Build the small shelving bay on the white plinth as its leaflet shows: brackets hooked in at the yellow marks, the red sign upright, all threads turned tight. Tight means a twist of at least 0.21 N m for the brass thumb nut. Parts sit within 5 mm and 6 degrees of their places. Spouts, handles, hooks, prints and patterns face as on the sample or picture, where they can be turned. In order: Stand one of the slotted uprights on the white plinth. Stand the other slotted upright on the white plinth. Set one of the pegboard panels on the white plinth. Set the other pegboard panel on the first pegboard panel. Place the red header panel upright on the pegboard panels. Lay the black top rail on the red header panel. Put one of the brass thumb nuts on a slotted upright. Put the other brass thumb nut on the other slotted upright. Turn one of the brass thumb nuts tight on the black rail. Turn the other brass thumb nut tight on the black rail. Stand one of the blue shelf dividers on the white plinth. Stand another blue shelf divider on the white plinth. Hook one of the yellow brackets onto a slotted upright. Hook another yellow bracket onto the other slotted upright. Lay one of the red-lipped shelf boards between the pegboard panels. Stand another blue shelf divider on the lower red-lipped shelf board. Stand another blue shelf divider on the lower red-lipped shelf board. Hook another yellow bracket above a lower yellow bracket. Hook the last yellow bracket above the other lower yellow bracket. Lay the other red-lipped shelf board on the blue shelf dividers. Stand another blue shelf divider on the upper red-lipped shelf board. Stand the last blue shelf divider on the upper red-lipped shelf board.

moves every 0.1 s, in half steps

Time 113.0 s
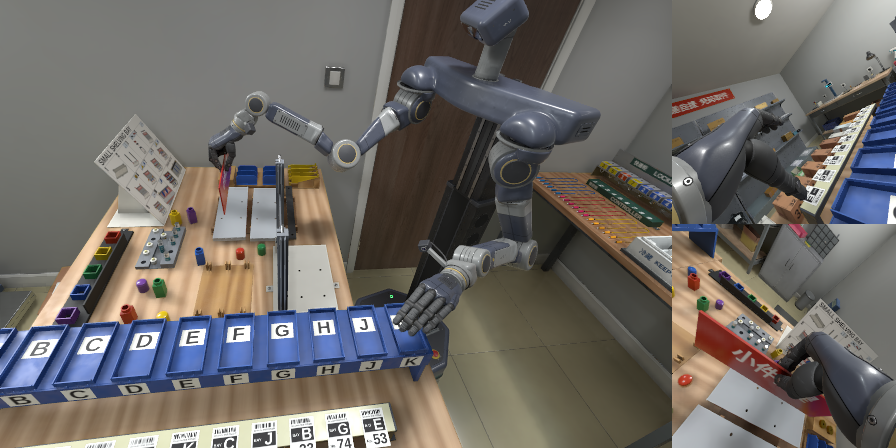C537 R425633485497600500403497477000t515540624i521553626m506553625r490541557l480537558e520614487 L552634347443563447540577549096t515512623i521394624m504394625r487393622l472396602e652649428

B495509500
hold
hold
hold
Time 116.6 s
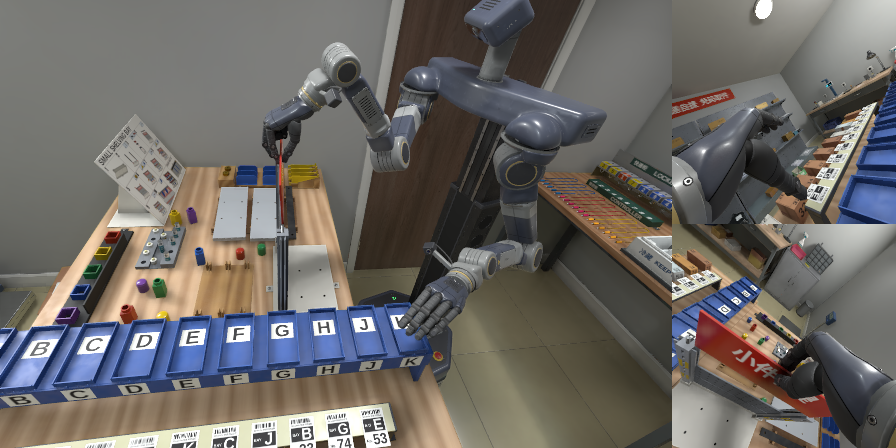C537 R479587422495600499402495482000t515540624i522553626m506553625r490541557l480537558e549595457 L553634346443563447540577549096t515512623i521394624m504394625r487393622l472396602e655649427

hold
hold
R500500504498498502500
R502502504496496504500
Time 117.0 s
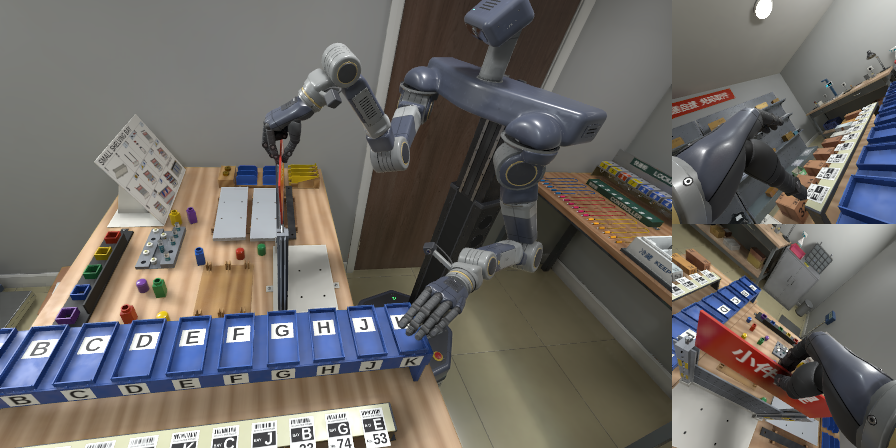C537 R479587422495600499402495483000t515540624i522553626m506553625r490541557l480537558e549595457 L553634346443563447540577549096t515512623i521394624m504394625r487393622l472396602e655649427

R502504504498496504500
R502504504498496504500
R502506504498498504500
R502512504
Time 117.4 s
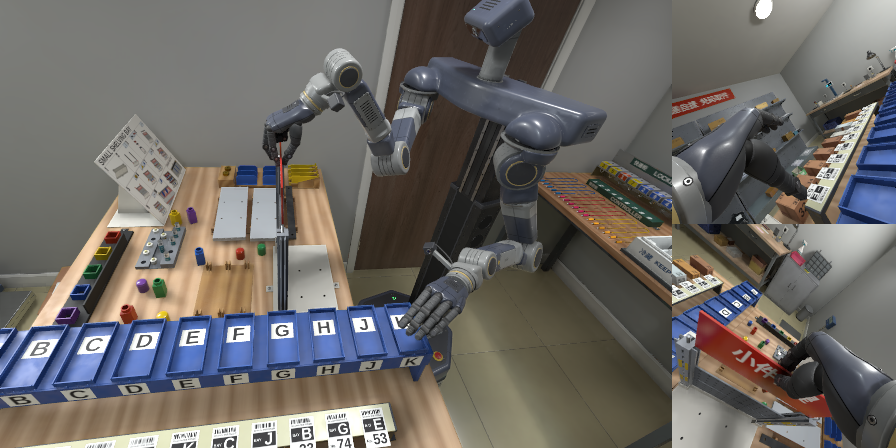C537 R479589422492600497402492480000t515540624i522553626m506553625r490541557l480537558e551598457 L553634346443563447540577549096t515512623i521394624m504394625r487393622l472396602e655649427

R502514504
R500516504
R500516502
R502514504
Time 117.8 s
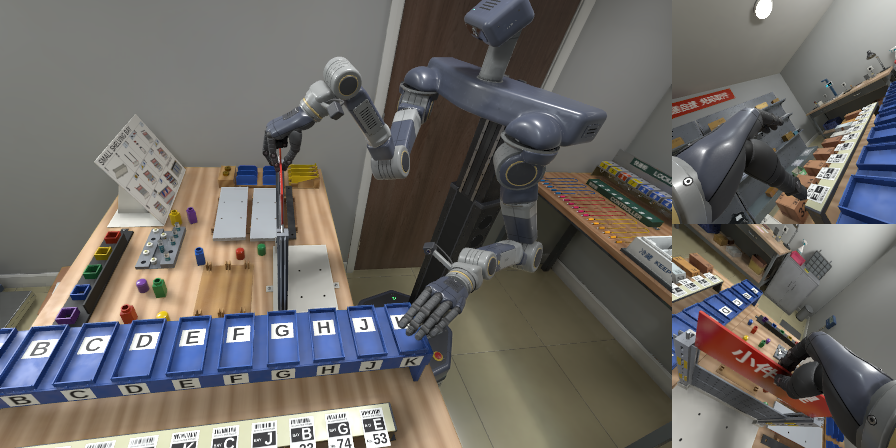C537 R478593422492600497402491480000t515540624i522553626m506553625r490541557l480537558e551602458 L553634346443563447540577549096t515512623i521394624m504394625r487393622l472396602e655649427

R502508504
hold
hold
hold
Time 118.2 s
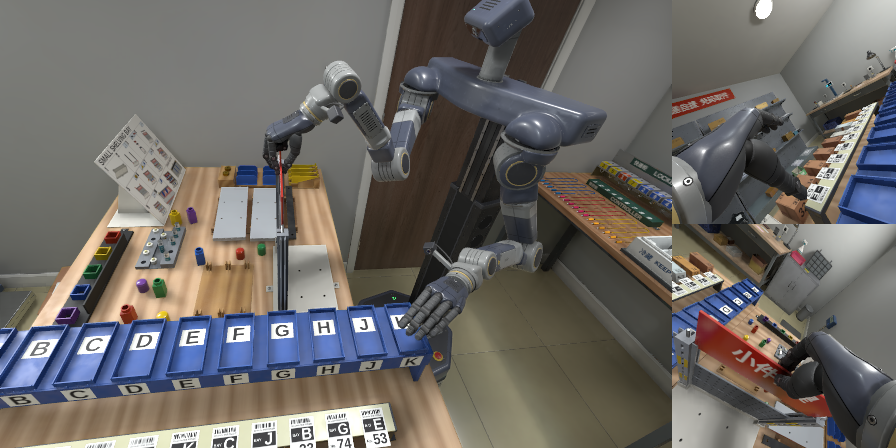C537 R479594422492600497402491480000t515540624i522553626m506553625r490541557l480537558e552603458 L553634346443563447540577549096t515512623i521394624m504394625r487393622l472396602e655649427

hold
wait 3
R502512504
R502532504
R500550504
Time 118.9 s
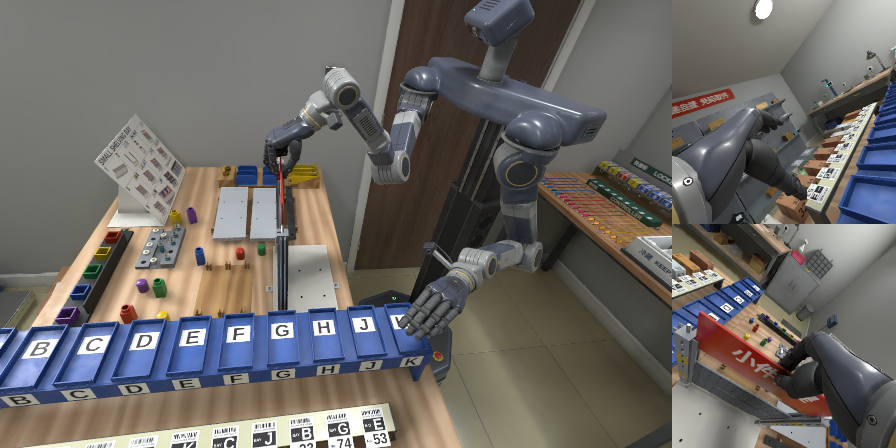C537 R479599422492600497402491480000t515540624i522553626m506553625r490541557l480537558e552605459 L553634346443563447540577549096t515512623i521394624m504394625r487393622l472396602e655649427

R500560504
R502560504
R502552504
R502538504
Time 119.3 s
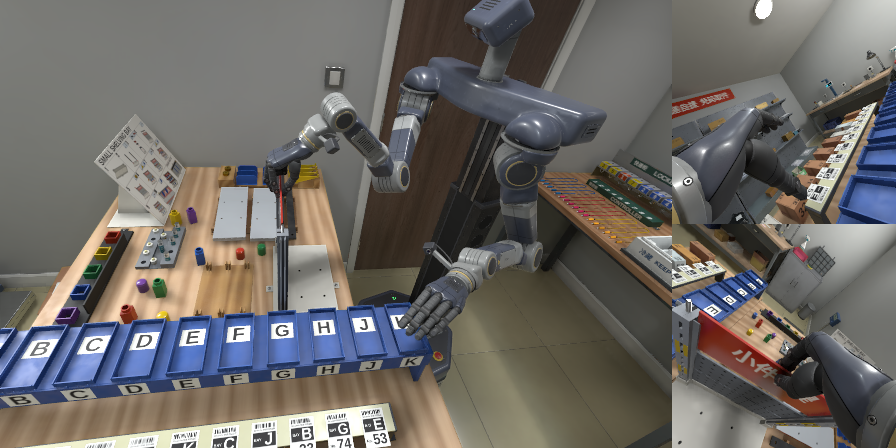C537 R478612422492600497402491480000t515540624i522553626m506553625r490541557l480537558e555615462 L553634346443563447540577549096t515512623i521394624m504394625r487393622l472396602e655649427

R502524504
R502516502
R502514502
hold
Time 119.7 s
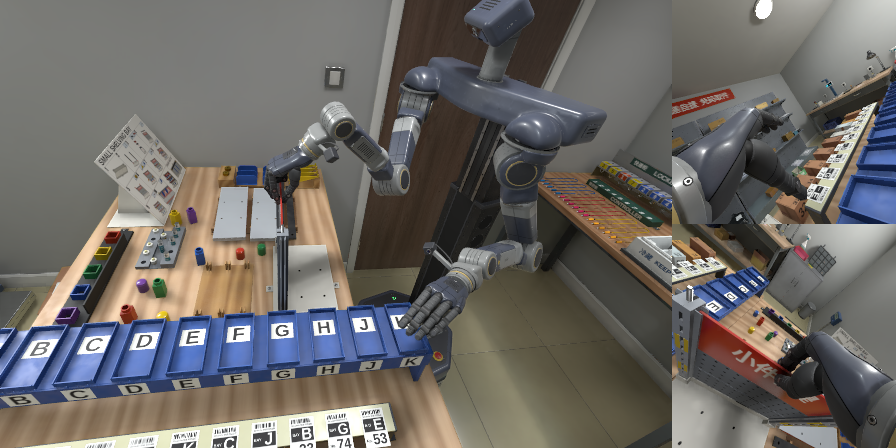C537 R479616422492600497402491480000t515540624i522553626m506553625r490541557l480537558e556618464 L553634346443563447540577549096t515512623i521394624m504394625r487393622l472396602e655649427

hold
R500500504t502520492i499490497m499491496l500499501
Rt500507498i500497499m500497499
Rt500499500i500501500m500501500l500501500
R500500504500498500500t500498500i499502500m500502500l500501499
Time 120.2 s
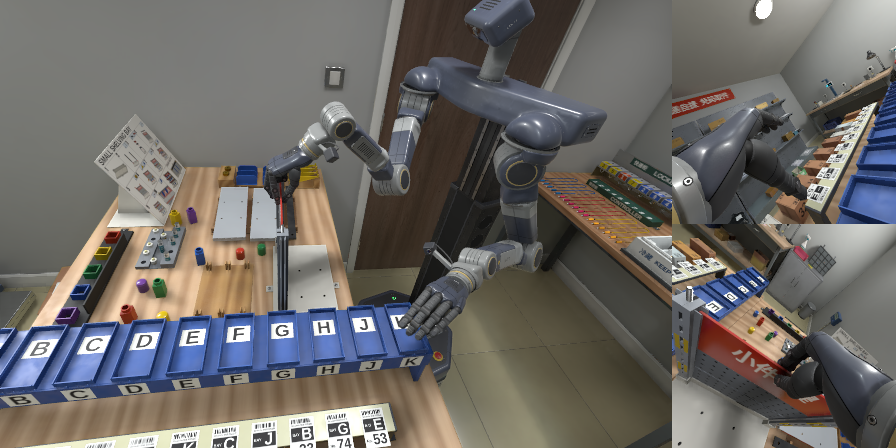C537 R479616422492600497402491480000t515539624i522554627m506554625r490541557l480536558e556618464 L553634346443563447540577549096t515512623i521394624m504394625r487393622l472396602e655649427

Rt500497500i499503500m500503500
Rt500496500i499504500m500504500l501500500
Rt500491500i501513500m500508500r500499504l500501501
Rt500493500i502509500m500507500
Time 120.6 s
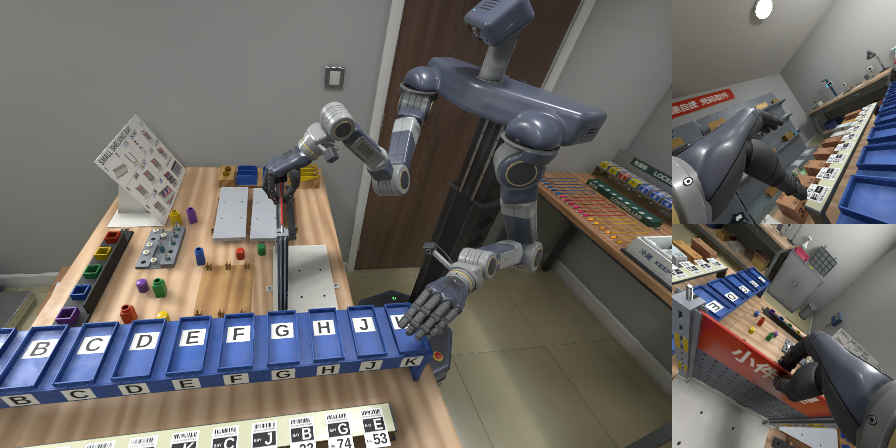C537 R478616422492600497402491480010t515534624i521560627m506559625r490540558l479537558e556618464 L553634346443563447540577549096t515512623i521394624m504394625r487393622l472396602e655649427

Ri502505499m500505500r500500507l500502502
Rr500501504l500501501
Ri501499499m500501500r500501503l500501501
Rr500500502
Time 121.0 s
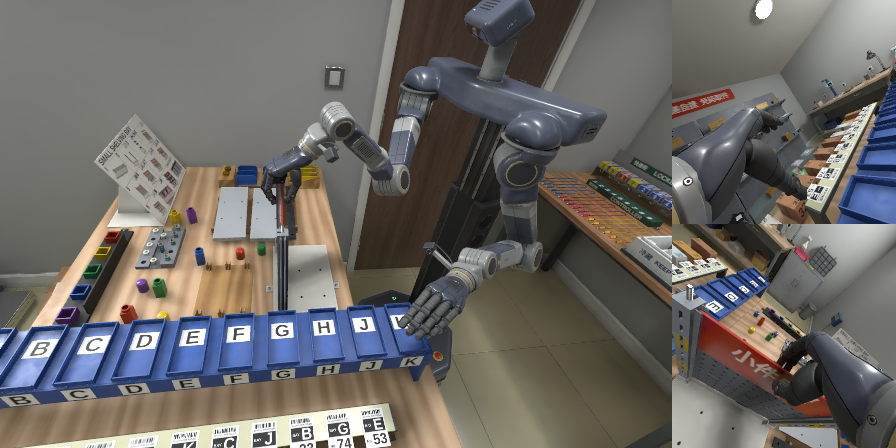C537 R478616422492600497403491480020t515529624i523564625m506564625r490541564l479539559e556618464 L553634346443563447540577549096t515512623i521394624m504394625r487393622l472396602e655649427

R502496504
R502484504r500500502e504488492
R502468502
R502452502
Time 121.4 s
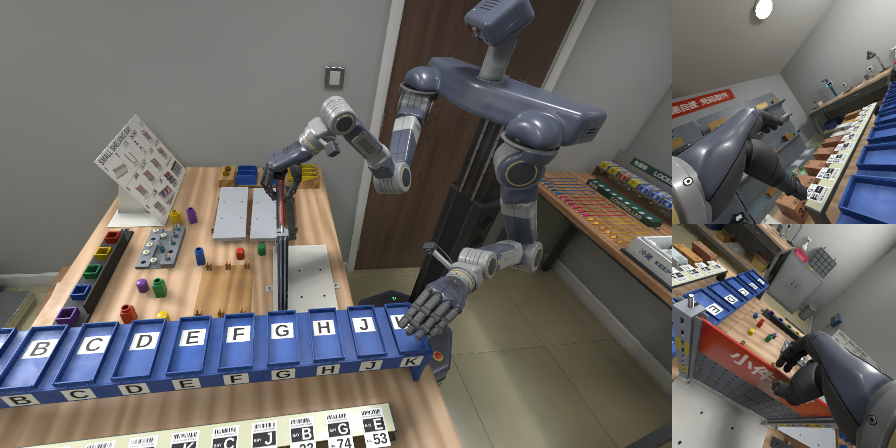C537 R479611422492600497403491479020t515529624i523564625m506564625r490540566l479539560e556616462 L553634346443563447540577549096t515512623i521394624m504394625r487393622l472396602e655649427

R500446504
R500454504
R502466504
R502480504
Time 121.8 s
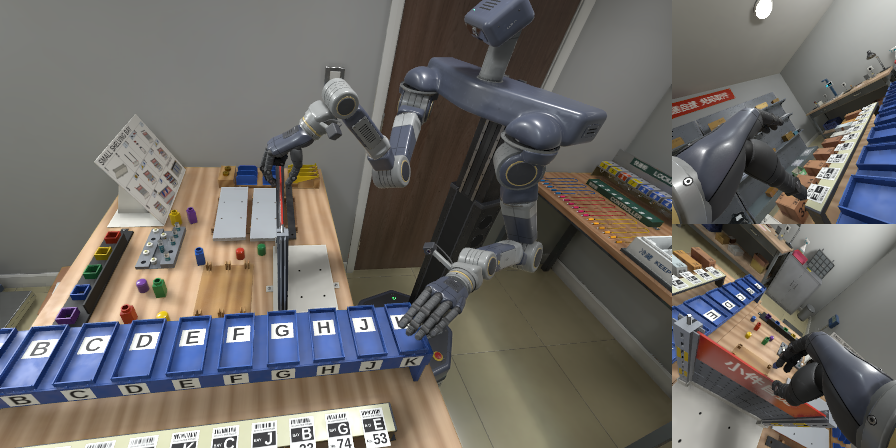C537 R479602422492600497403491479020t515529624i523564625m506564625r490540566l479539560e554609460 L553634346443563447540577549096t515512623i521394624m504394625r487393622l472396602e655649427

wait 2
R500500502
hold
Rt500496500i500504500m500505500
Rt500488500i500513500m500513500
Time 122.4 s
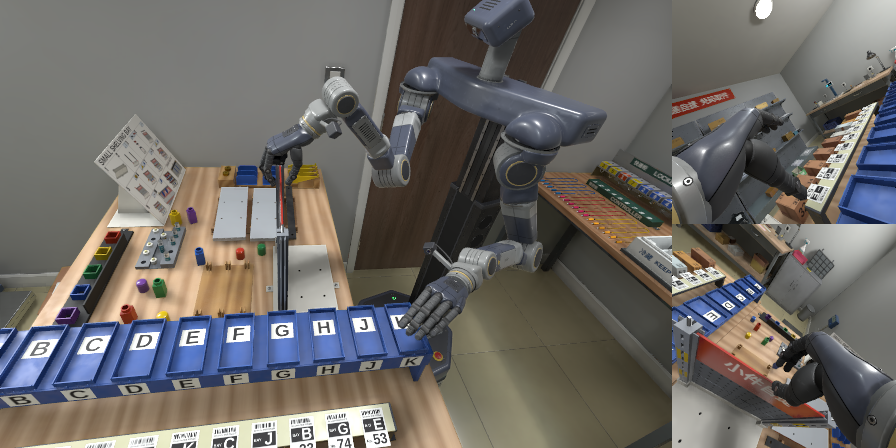C537 R478602422492600497403491480024t515527624i523566625m506567625r490540566l479539560e553609460 L553634346443563447540577549096t515512623i521394624m504394625r487393622l472396602e655649427

Rt500480500i500520500m500520500
Rt500475500i500525500m500524500
Rt500473500i500526500m500526500
Rt500478499i500521499m500523500
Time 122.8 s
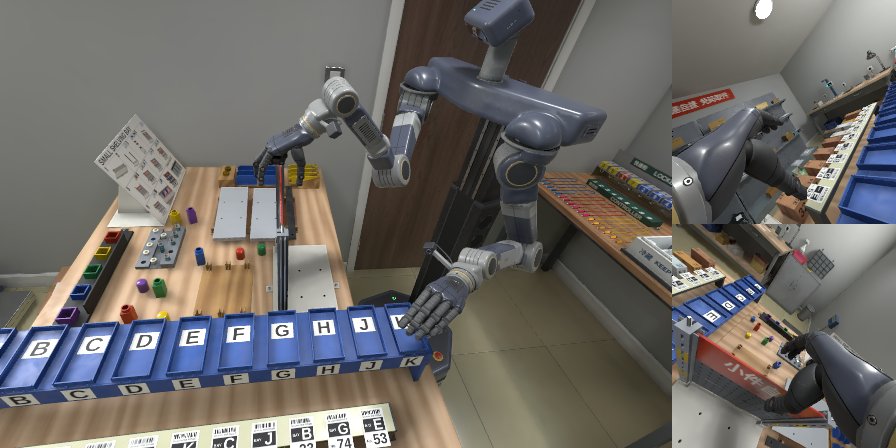C537 R478602422492600497403491480085t515497625i524598626m506596626r490540566l479539560e553609460 L553634346443563447540577549096t515512623i521394624m504394625r487393622l472396602e655649427

Rt500486498
Ri500505499
hold
R504498506t500508501i500496501m500496500
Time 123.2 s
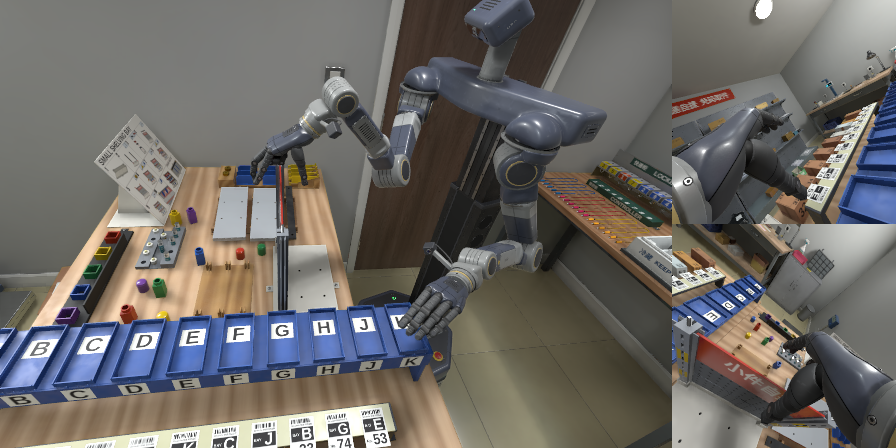C537 R478602422492600497403491480096t515488623i524604625m506606626r490540566l479539560e553609460 L553634346443563447540577549096t515512623i521394624m504394625r487393622l472396602e655649427

R517500517t500516502i500488501m500488500
R533502533t500515501
R552502554498500502500t500512500i500493499m500489500
R565506574t500510500i500493499m500489500
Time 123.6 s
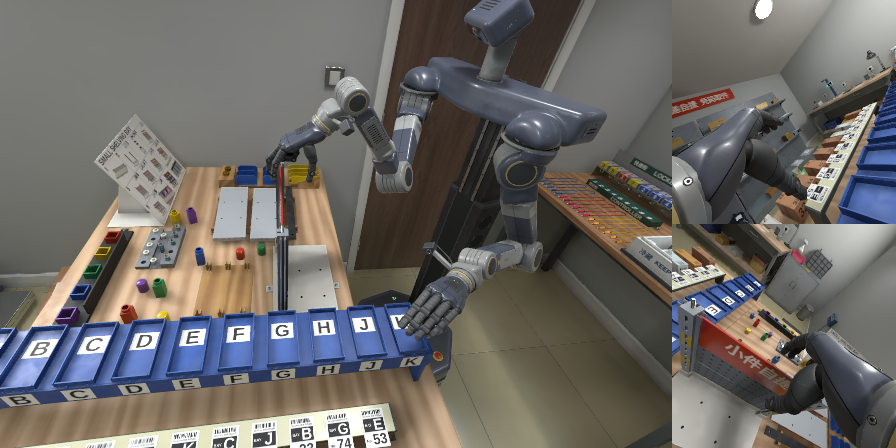C537 R487603431491599496403490480072t515506625i523592626m506593626r490540566l479539560e557614461 L553634346443563447540577549096t515512623i521394624m504394625r487393622l472396602e655649427

R567516584t500513500i500490500m500488500
R561528590500500500500t500513500i500489500m500488500e547550520
R549540592500500500500t500510500i500489500m500488500e565542516
R537550595t500502500i500490500m500493500e561542522
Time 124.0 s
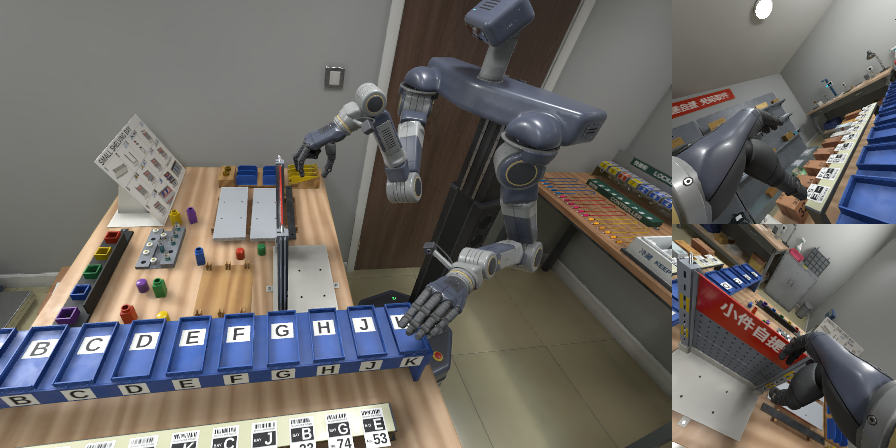C537 R499610449490599495403489480044t515519625i523578626m506578626r490540566l479539560e568625465 L553634346443563447540577549096t515512623i521394624m504394625r487393622l472396602e655649426

R523560593t500502500i500495500m500494500e537552537
R509568592t500500499m500498499e518560551
R497574588t500511498i500496499m500494498r500500498l500500498
R489576584500502498500t500502499i500497499m500498499r499500500l501500500
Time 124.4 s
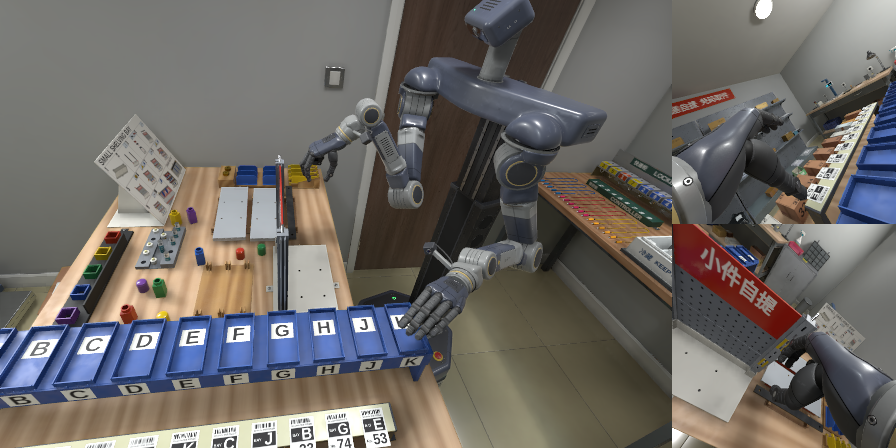C537 R500625469490599495403489480033t515524624i523573625m506572624r490540565l479539559e573638476 L553634346443563447540577549096t515512623i521394624m504394625r487393622l472396602e654649426

R483578579t500508499i500494499m500496499r500500498l500500499
R476578575502500498500t500496501i500501500m500501501r500500501l500500501
R470580573502500498500
R466580571500502498500
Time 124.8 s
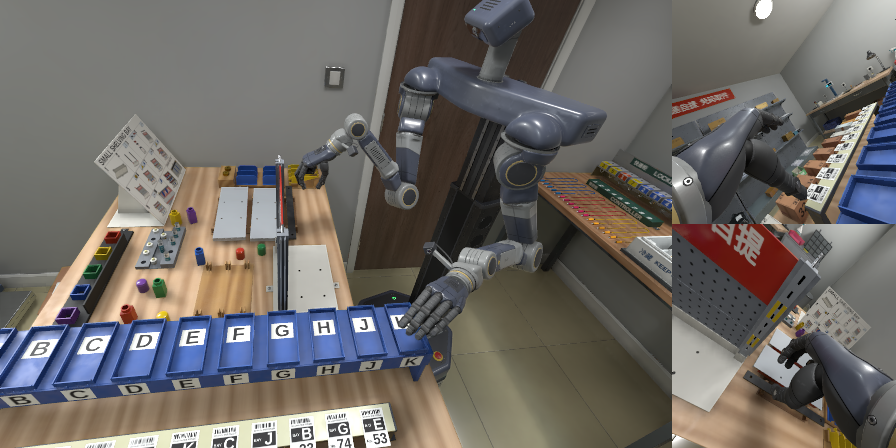C537 R494643485492600496402491480035t515522624i523572625m506572625r490540566l478539559e575649493 L553634346443563447540577549096t515512623i521394624m504394625r487393622l472396602e655649426

R464580569500502496500
R462580567502502496500t500499500
R460578567502502498500
R458576567502502498500
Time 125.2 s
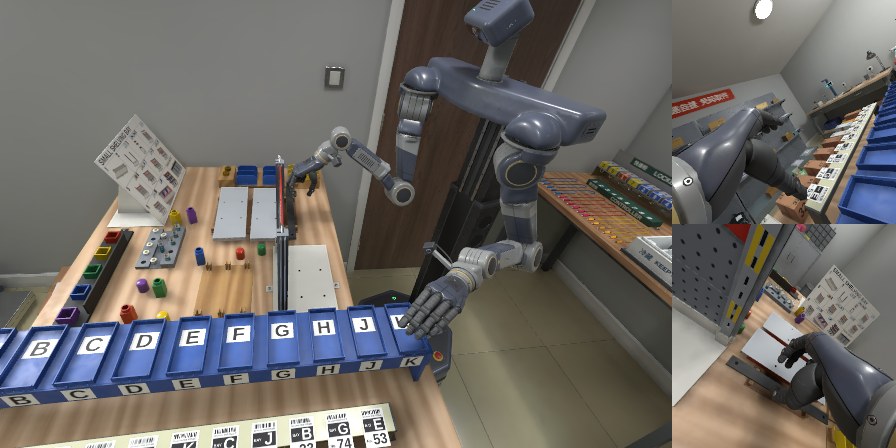C537 R486660499495600497402494481036t515521624i523573625m506572625r490540566l478539560e577654508 L553634346443563447540577549096t515512623i521394624m504394625r487393622l472396602e655649426

R458576569502502496500
R458574569502504496500
R462568569502504496500
R468560565502502496500
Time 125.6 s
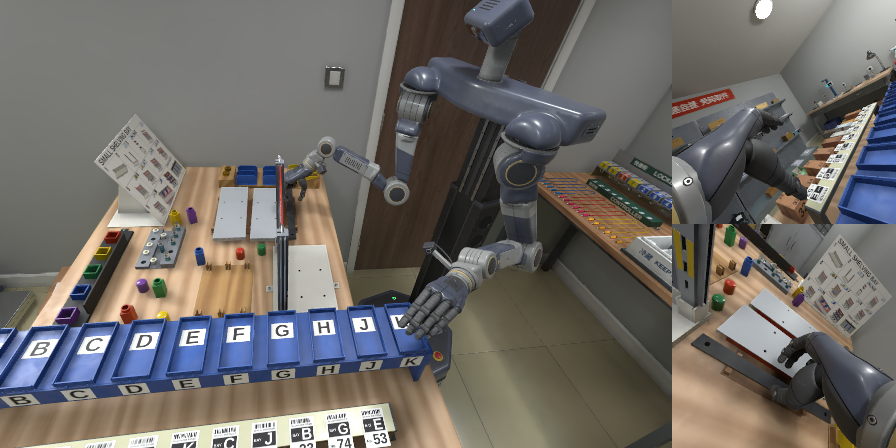C537 R477676514499600499401499483036t515521624i523573625m506572625r490540566l478539560e573654509 L553634346443563447540577549096t515512623i521394624m504394625r487393622l472396602e654649426

R480546549502502498500
R489532526
R496516512
hold
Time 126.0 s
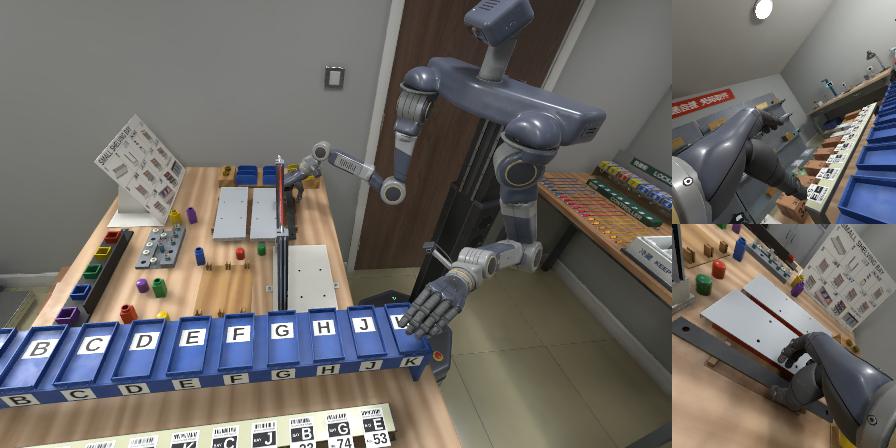C537 R474682520500600499401500484036t515521624i523573625m506572625r490540566l478539560e571654508 L553634346443563447540577549096t515512623i521394624m504394625r487393622l472396602e654649426

R502500500
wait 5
R502498500
hold
hold
